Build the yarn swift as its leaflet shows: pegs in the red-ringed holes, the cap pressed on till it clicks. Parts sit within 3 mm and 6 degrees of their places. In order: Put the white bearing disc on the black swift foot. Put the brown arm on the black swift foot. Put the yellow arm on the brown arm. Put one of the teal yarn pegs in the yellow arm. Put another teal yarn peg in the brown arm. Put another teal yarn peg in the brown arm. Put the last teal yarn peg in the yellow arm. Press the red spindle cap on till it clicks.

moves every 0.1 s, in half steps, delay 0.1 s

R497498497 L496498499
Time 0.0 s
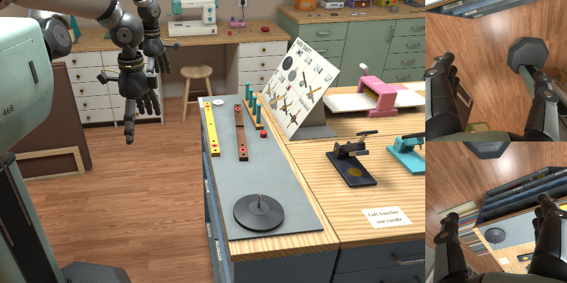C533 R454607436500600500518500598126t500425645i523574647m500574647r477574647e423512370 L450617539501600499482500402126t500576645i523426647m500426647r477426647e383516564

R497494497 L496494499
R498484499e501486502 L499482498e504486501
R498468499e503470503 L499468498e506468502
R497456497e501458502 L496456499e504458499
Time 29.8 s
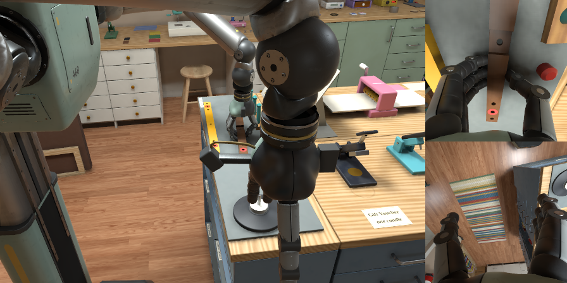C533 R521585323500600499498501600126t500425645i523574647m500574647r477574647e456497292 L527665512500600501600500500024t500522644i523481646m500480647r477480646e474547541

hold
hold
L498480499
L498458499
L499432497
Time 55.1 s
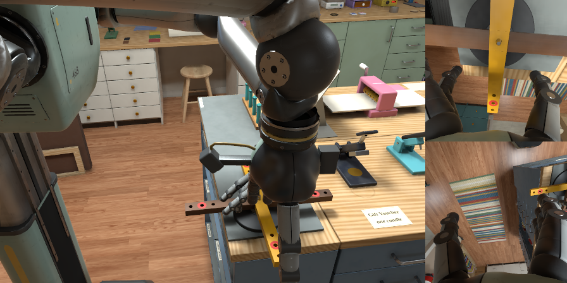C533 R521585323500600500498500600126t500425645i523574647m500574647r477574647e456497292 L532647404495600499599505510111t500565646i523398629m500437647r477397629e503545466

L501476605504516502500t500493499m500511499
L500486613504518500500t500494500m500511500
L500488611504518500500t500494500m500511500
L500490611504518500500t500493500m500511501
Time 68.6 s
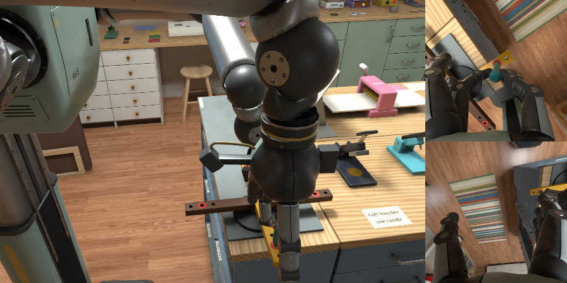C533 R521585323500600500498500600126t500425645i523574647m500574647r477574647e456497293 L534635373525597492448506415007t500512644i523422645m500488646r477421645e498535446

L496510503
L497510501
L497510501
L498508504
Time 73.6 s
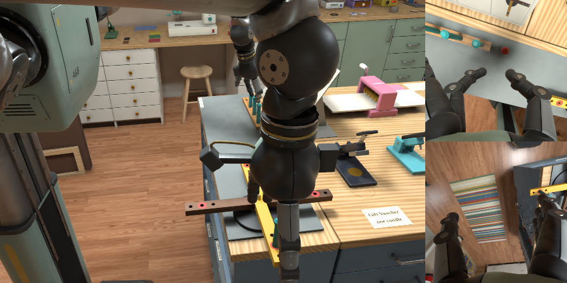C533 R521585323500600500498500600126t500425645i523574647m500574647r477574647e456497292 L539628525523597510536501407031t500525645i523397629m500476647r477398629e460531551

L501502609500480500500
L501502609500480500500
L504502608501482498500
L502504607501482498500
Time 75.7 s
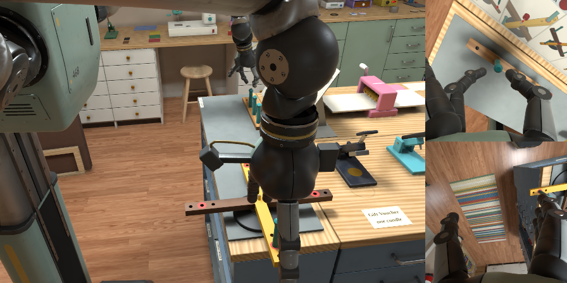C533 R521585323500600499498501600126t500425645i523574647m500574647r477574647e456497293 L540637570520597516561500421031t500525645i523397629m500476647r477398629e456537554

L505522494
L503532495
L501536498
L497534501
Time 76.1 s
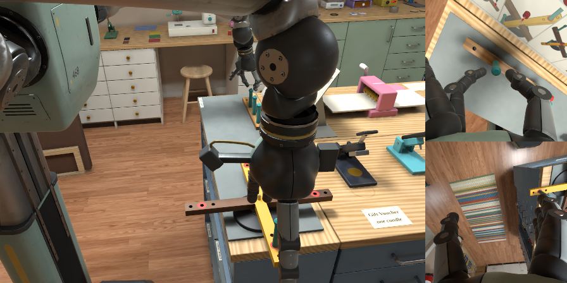C533 R521585323500600499498501600126t500425645i523574647m500574647r477574647e456497293 L541642569520597516561500421031t500525645i523397629m500476647r477398629e459540552

L496524500
L496512500
hold
hold
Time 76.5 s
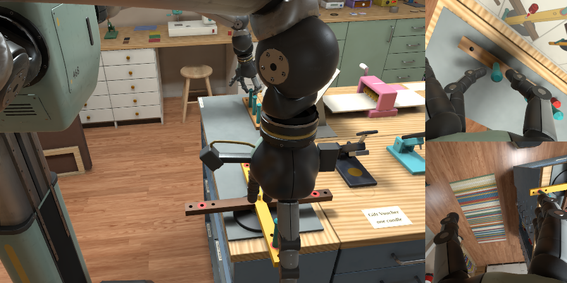C533 R521585324500600499498501600126t500425645i523574647m500574647r477574647e456497292 L541647569520597515561500421031t500525645i523397629m500476647r477398629e460542552

Lt500499500m500502500
Lt500495500m500505500
hold
Lm500505500
Lt500495500m500505500
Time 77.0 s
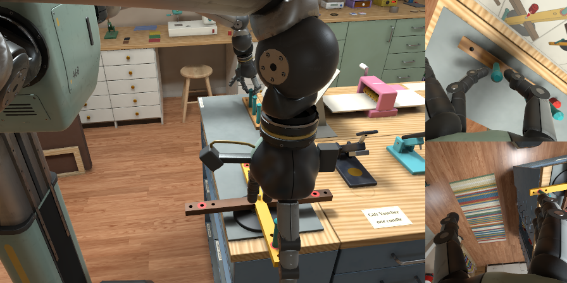C533 R521585323500600499498501600126t500425645i523574647m500574647r477574647e456497293 L541647569520597515561500421023t500521645i523397629m500481647r477398629e460542552

Lt500496500m500505500
Lt500496500m500505500
Lt500496500m500505500
Lt500496500m500505500
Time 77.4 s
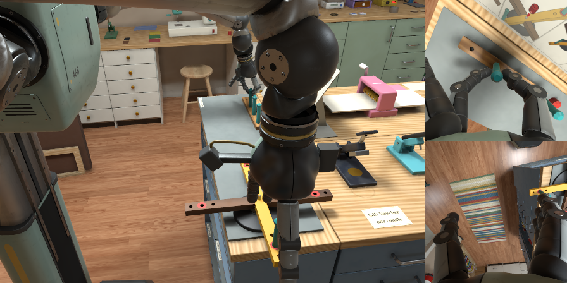C533 R521585323500600499498501600126t500425645i523574647m500574647r477574647e456497293 L541647569520597516561500421013t500517645i523397629m500486647r477398629e460542552

Lt500496500m500504500
Lt500495498i500501501m500510496
Lt500483491i500504503m500528484r500505504
Lt500473484i500506505m500541471r500506505
Lt500473484i500506505r500506505
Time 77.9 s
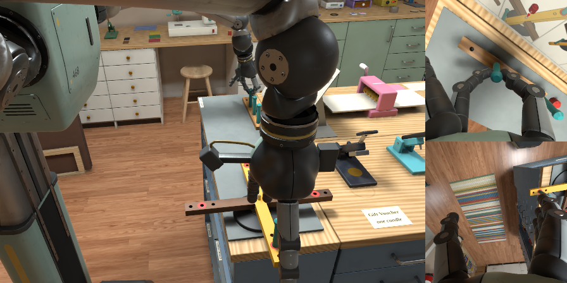C533 R521585323500600499498501600126t500425645i523574647m500574647r477574647e456497293 L541647569520597516561500421007t500514644i523401632m500489646r477401632e460542552

Lt500472483i500506505m500542469r500506505
L499498497t500474485i500506505m500540471r500506505
Lt500480490i500507505m500534479r500507505
L497494496t500485494i500507505m500526486r500507504
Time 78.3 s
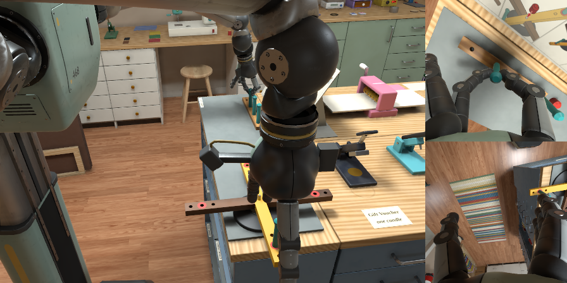C533 R521585324500600499498501600126t500425645i523574647m500574647r477574647e456497293 L541647569520597516561500421007t500513643i523407637m500489646r477407637e460542552

L497480496t500488495i500506504m500522489r500506504
L498460499i500505503r500506504
L499434497i500502501r500507504
L498412490i500501501r500503502
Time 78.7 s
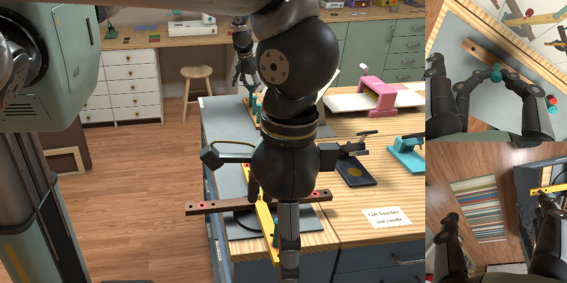C533 R521585324500600499498501600126t500425645i523574647m500574647r477574647e456497293 L541639569520597516561500421008t500514644i523414642m500489646r477415642e458538553

L500404478500502500500t500485493i500502501m500524487
L503408461500506500500t500482491i500502501m500529483r500501500
L508422437500510500500t500479489i500500499m500533480r500499499
L510442418500512500500t500476487i500501500m500537476
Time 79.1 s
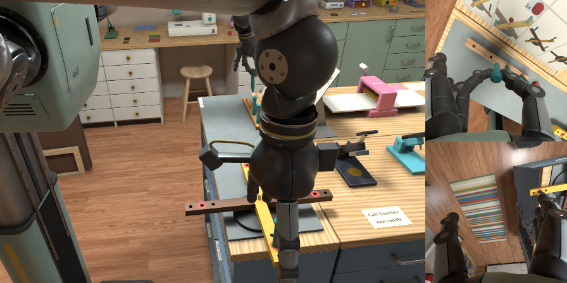C533 R521585324500600499498501600126t500425645i523574647m500574647r477574647e456497293 L543620561522596515557500418007t500514644i523416642m500489646r477417643e455532554

L514468405499514502500t500474485i500502501m500540472r500502500
L516486397499518502500i500505503m500539473r500503501
L513500398500518500500t500478488i500505503m500536477r500504502e537490478
L513506398500516500500t500484493i500505502m500528484r500507503e541490473
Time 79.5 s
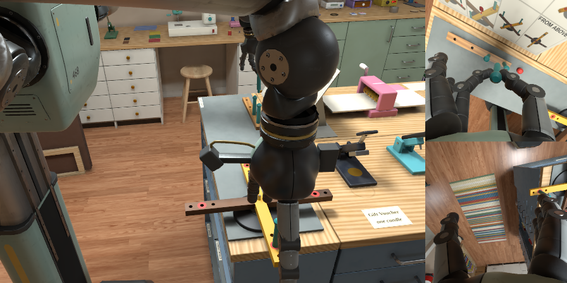C533 R521585323500600499498501600126t500425645i523574647m500574647r477574647e456497293 L546616539523597512547500412007t500513643i523419644m500489646r477419644e460530551

L512506395500516500500t500488495i500502501m500522489e546492469
L512506395500516500500r500504502e548492465
L515506399500518500500i500501500
L515508399500518500500i500501500r500499499
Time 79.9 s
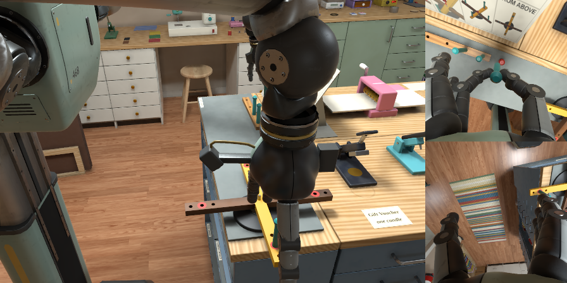C533 R521585323500600499498501600126t500425645i523574647m500574647r477574647e456497293 L550618516524597510535501406008t500514644i523421645m500489646r477424646e470528544

L514508396498516499500
L512506400498516499500
L513506398500518500500
L513506398500518500500
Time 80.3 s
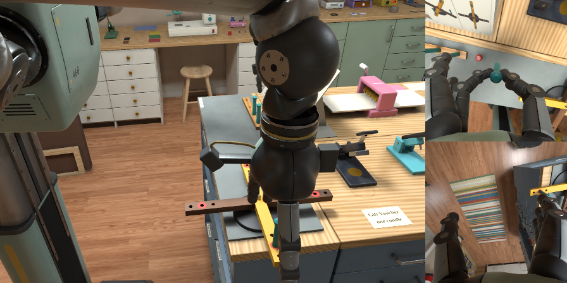C533 R521585323500600499498501600126t500425645i523574647m500574647r477574647e456497292 L554620493525597506522500403008t500514644i523422645m500489646r477424645e480528534

L515506399500516500500
L515506399498516499500e547498434
L515506399499518497500
L515506399501518498500
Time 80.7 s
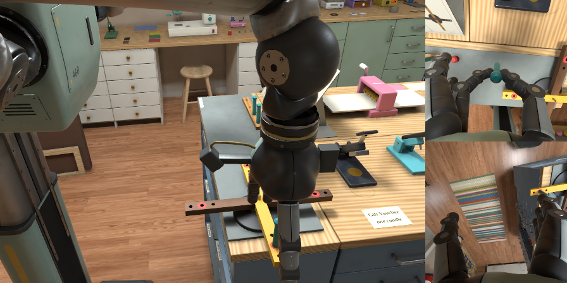C533 R521585323500600499498501600126t500425645i523574647m500574647r477574647e456497292 L557622470526596502510500400008t500514644i523422645m500489646r477424645e491528520

L514506400500516500500
L515506399498516499500
L515506399498516499500
L512506400501516498500
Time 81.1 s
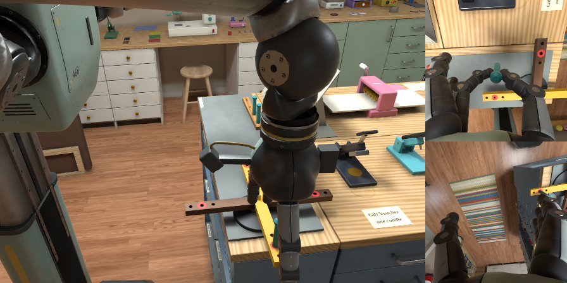C533 R521585323500600499498501600126t500425645i523574647m500574647r477574647e456497292 L561624447526597499497499400008t500514644i523422645m500489646r477424645e499529504

L513506398501518498500
L515506399498518499500
L515508408498516499500
L511514417501514498500
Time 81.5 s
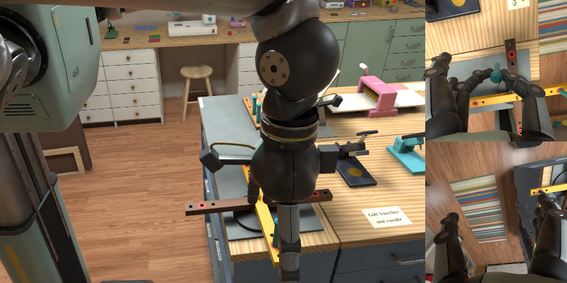C533 R521585323500600500498500600126t500425645i523574647m500574647r477574647e456497292 L565626424526597495484499401008t500514644i523422645m500489646r477424645e503532484

L506524450501508498500
L500528480
L497518501498502499500
L497504505
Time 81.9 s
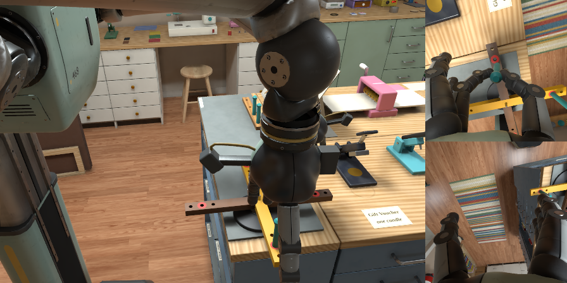C533 R521585323500600500498500600126t500425645i523574647m500574647r477574647e456497292 L566631417526597495480500402008t500514644i523422645m500489646r477424645e504536477

hold
hold
L497498501
hold
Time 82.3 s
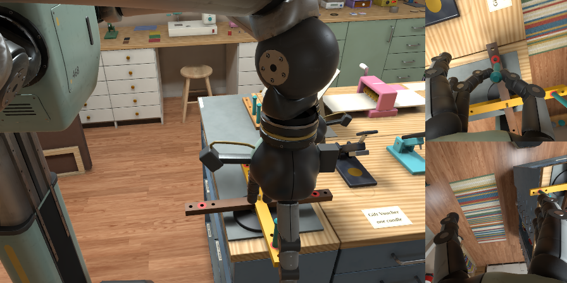C533 R521585323500600500498500600126t500425645i523574647m500574647r477574647e456497292 L566631417526596494480500402008t500514644i523422645m500489646r477424645e504536477

L497498505
L497498507
L497498507
hold
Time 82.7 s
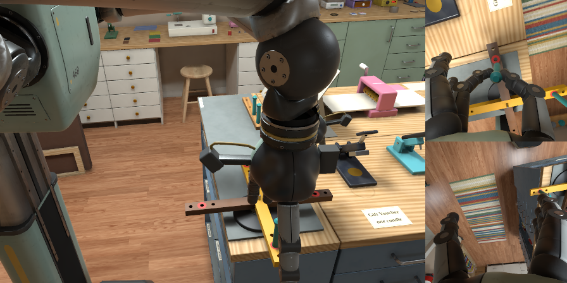C533 R521585323500600500498500600126t500425645i523574647m500574647r477574647e456497292 L566631418526596494480500402008t500514644i523422645m500489646r477424645e504536478

hold
hold
L500500500502500501500
L504502500504500502500
L505502498506500501500
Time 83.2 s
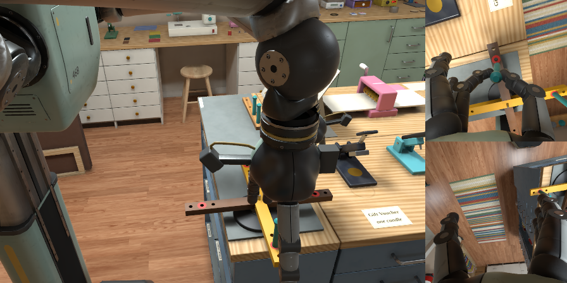C533 R521585323500600500498500600126t500425645i523574647m500574647r477574647e456497292 L566632417525597495480500402008t500514644i523422645m500489646r477424645e504536476

L507502499506498501500
L507502499506498501500
L507502499504500500500
L504502500504500500500
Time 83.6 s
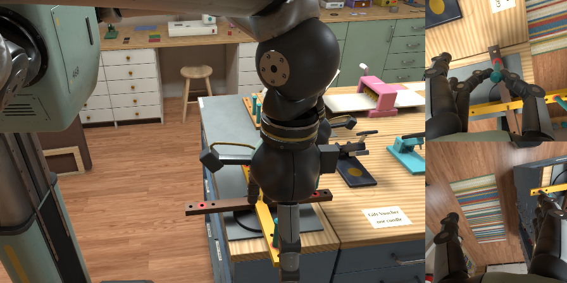C533 R521585323500600500498500600126t500425645i523574647m500574647r477574647e456497292 L568633417524597500481505402008t500514644i523422645m500489646r477424645e503537469

L502506501
L499508502
L496510503
L496508503
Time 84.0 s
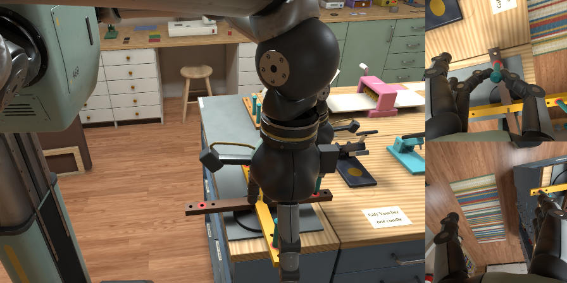C533 R521585323500600500498500600126t500425645i523574647m500574647r477574647e456497292 L569635417524597501481506402008t500514644i523422645m500489646r477424645e503538467

L496508503
L496508503
L496510503
L498510504
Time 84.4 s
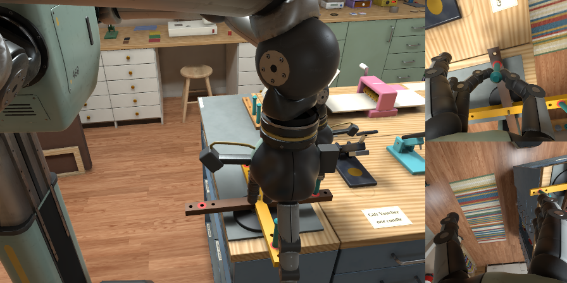C533 R521585323500600500498500600126t500425645i523574647m500574647r477574647e456497292 L569637417524597501481506402008t500514644i523422645m500489646r477424645e503540467

L498508504
hold
hold
hold
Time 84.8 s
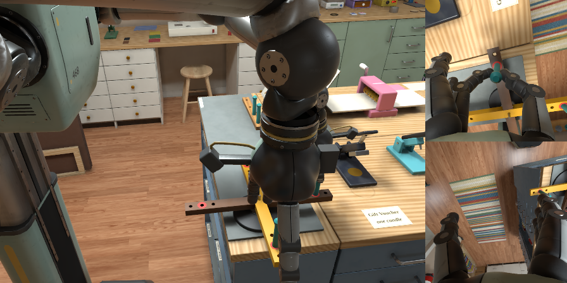C533 R521585323500600500498500600126t500425645i523574647m500574647r477574647e456497292 L569639417524597501481506402008t500514644i523422645m500489646r477424645e503541466

Lt500493497m500513494
Lt500499500m500501500
Lt500501500m500499500
hold
Lt500501500
Lt500501500m500500499
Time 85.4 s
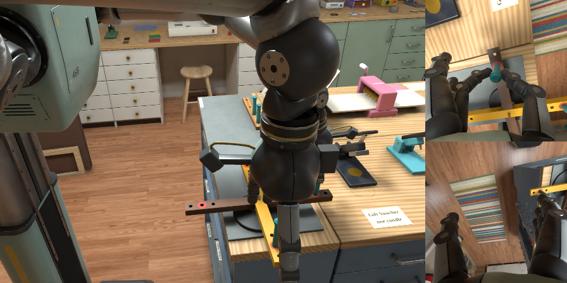C533 R521585323500600500498500600126t500425645i523574647m500574647r477574647e456497292 L569639417524597501481506402012t500516644i523422645m500486647r477424645e503540466

Lt500505500i500497499m500495500r500497499
Lt500510500i500487493m500490500r500488494
Li500484490r500482490
Lt500505500i500483489m500494500
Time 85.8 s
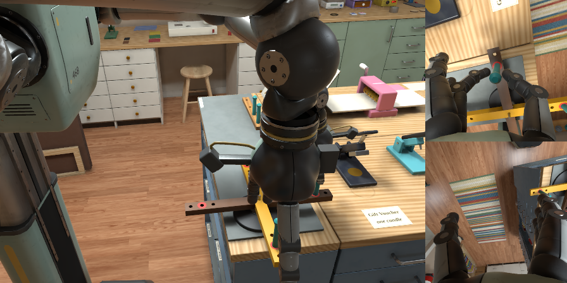C533 R521585323500600500498500600126t500425645i523574647m500574647r477574647e456497292 L569639417524597501481506402026t500523644i523413640m500479647r477414641e503540466

Li500487491m500498500r500488492
Li500491493r500491494
L496490503i500495496r500493495
L496474503i500498498r500495496
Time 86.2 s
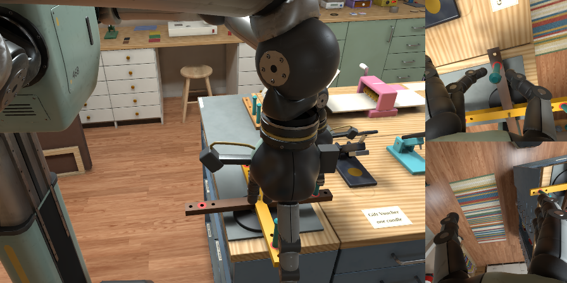C533 R521585323500600500498500600126t500425645i523574647m500574647r477574647e456497292 L569638417524597501481506402030t500525644i523400632m500477647r477400631e503540466

L496450505i500496496r500498498
L494428508i500497497r500497497
L490428531499496502500t500501500i500497497m500499500
L483458567497488501500i500498498
